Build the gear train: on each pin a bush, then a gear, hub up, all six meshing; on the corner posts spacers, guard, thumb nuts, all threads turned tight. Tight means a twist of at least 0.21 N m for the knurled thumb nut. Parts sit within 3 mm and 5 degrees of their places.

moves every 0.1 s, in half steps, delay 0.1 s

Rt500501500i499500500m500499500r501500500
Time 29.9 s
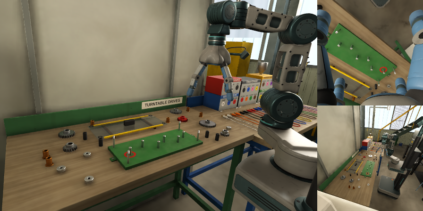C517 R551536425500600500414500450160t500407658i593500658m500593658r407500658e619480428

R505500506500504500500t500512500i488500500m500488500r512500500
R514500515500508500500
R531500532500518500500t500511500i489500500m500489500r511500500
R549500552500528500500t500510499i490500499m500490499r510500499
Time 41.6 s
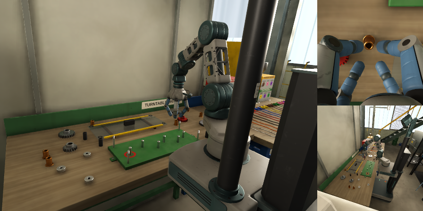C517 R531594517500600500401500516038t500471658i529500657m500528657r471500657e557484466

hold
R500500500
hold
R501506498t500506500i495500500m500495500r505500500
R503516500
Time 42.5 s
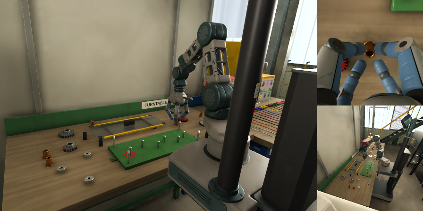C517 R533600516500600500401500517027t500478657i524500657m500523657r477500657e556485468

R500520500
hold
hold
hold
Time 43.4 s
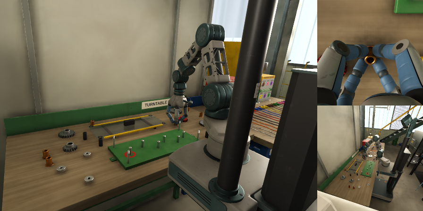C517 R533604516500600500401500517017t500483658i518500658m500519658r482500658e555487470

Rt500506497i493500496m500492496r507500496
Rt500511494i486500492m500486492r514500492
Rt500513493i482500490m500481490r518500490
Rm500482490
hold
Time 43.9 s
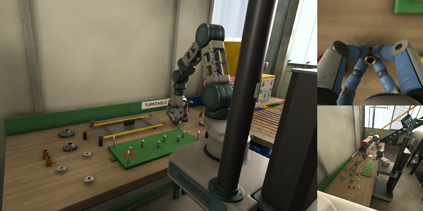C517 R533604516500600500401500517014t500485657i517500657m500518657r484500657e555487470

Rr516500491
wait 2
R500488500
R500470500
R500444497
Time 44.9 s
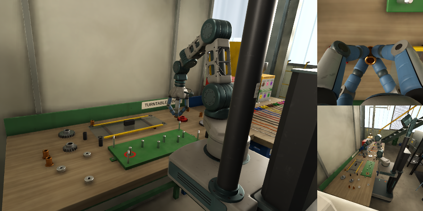C517 R532589513500600501401499517014t500485657i517500657m500517657r484500657e559482460

R470476403
R468492399
R468496397499500502500
R468498397e537504455
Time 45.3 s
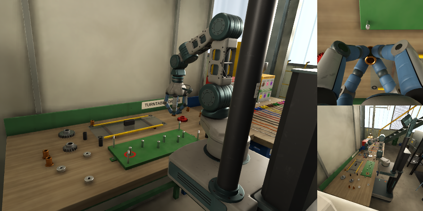C517 R526582495500600501401500517014t500485657i517500657m500517657r484500657e563480444

R468498397e546506476
R469498398e546506493
R469498398e541506504
R469498402e532504517
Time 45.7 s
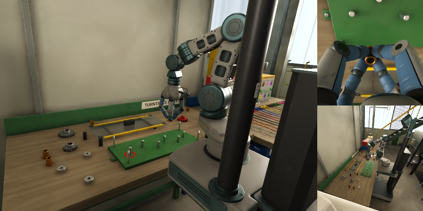C517 R520582473499600501401499517014t500485657i517500657m500517657r484500657e572481437

R472498412e518502523
R479498436e508498520
R485500458e500496514
R492500480e499496509
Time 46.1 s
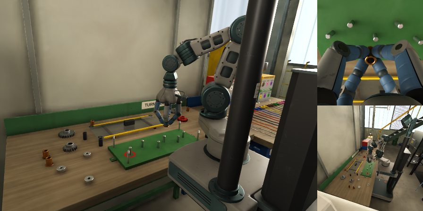C517 R514581456499600501401499517014t500485657i517500657m500517657r484500657e577482441

Re500498503
R500500500499500502500
R500500500
hold
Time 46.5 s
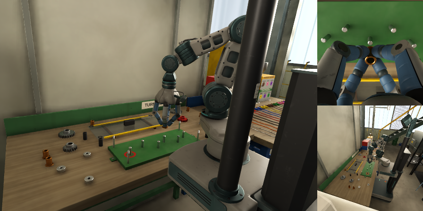C517 R514582453499600501401499517014t500485657i517500657m500517657r484500657e577482442

R500506500
R500516500
R500530500497500500500
R500544500
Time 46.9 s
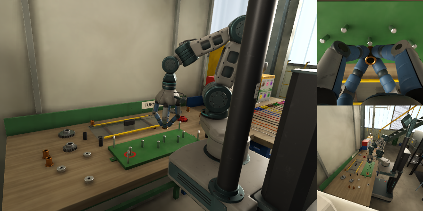C517 R513583453498600501401498517014t500485657i517500657m500517657r484500657e576481442

R500546500t500511495i483501491m500482490r516501492
R500538500
R500532500
R500534500
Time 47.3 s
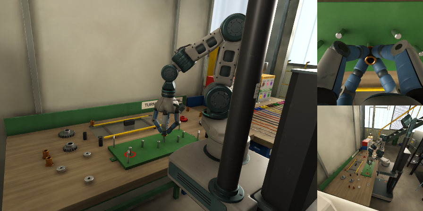C517 R513592453499600499401499517014t500485657i517500657m500517657r484500657e569480444

R500536500
R500534500
R500524500
hold
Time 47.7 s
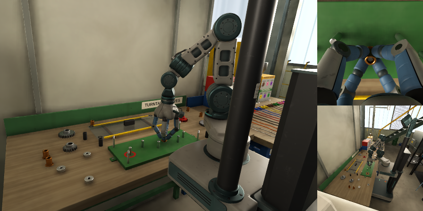C517 R514599453498600499401499517014t500485657i517500657m500517657r484500657e562480446

hold
R500502500500498500500t500508496i487501494m500486493r512501494
R500500500t500503499i496500498m500495498r504500498
Rt500499500i501500500m500501500r499500500
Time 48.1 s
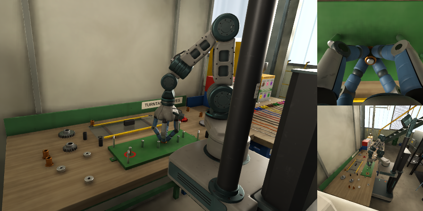C517 R513600453498600499401498517014t500485657i517500657m500517657r484500657e561481446

R500496500t500497500i503500500m500503500r497500500
R500486500t500495500i505500500m500505500r495500500
R497468500t500490500i509500500m500509500r491500500
R492440504500502500500i506500500m500506500r493500500
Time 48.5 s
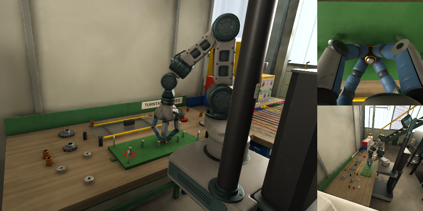C517 R513599453498600499401498516020t500482658i520500657m500520657r481500657e563481446

R480422508t500495500
R449432523502500501500r499500500
R418456537t500498500i503500500m500502500r497500500e450506516
R397480545e417514525
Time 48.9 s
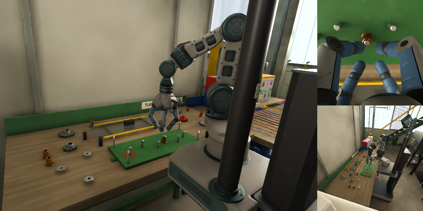C517 R509586455497600500401497517034t500474658i526500657m500526657r474500657e569480444

R397496545502500501500
R392500546
R392502546503500502500
R395500546
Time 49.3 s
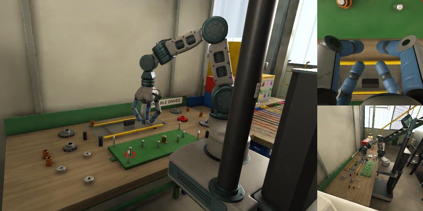C517 R487583464498600500401498516037t500472658i528500657m500528657r472500657e551484449

R395500546
R392502546503500502500
R393502547
R395500546503500502500
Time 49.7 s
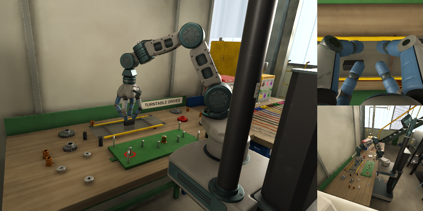C517 R465583474497600501401497516037t500472658i528500657m500528658r471500657e531490454

R395500546
R392500546503500502500
R393502547
R395506546503500502500
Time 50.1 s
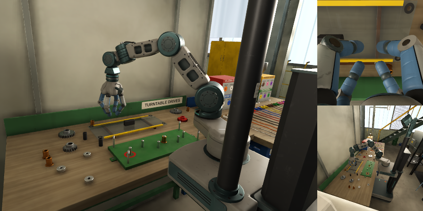C517 R443583483497600502401497516037t500472658i528500657m500528658r471500657e511499458

R396514544503500502500
R404530540503500502500
R420544534503500502500
R451546522
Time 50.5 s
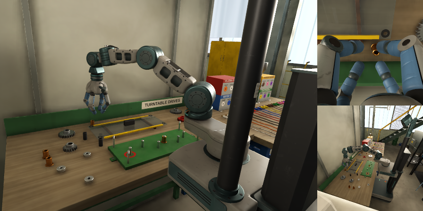C517 R422586492497600503401496516037t500472658i528500657m500528658r471500657e490515461

R479538509503500502500
R495520504
hold
hold
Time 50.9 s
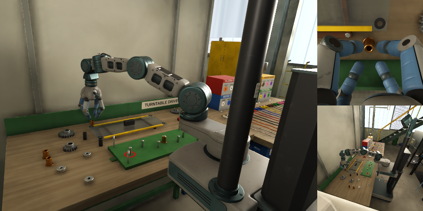C517 R416594495496600505401495516037t500472658i528500657m500528658r471500657e483523461

hold
R500500500
R500506500t500506500i496500500m500495500r504500500
R502516501
